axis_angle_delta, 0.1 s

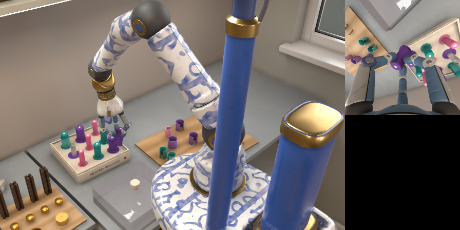R 473 45 938, -10 -12 -99, 93 35 -13, 22, tips 0 -24 146, 9 6 142, -18 12 146. Base. Camera -419 674 1750, 58 -59 -56, -70 -71 2

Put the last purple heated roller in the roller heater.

position: 4.5 4.3 1.2; rotation: -1.00 -0.01 0.04 11.9; gripper: 0.6; thumb: 0.0 1.6 -0.7; index: -0.6 -0.3 -0.3; middle: 1.5 -1.8 -1.1
base: 0.0 0.0 0.0
